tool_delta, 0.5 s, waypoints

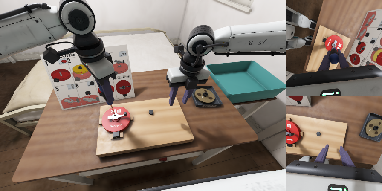R 148 400 304, 0 100 0, 99 0 15, 48. L -132 335 279, 1 100 0, -65 0 76, 29. Base. Head -8 50. Camera 1347, 0 77 64, 100 0 0

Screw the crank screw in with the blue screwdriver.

R501500500500500500500 L500500498499501433492 B500500500
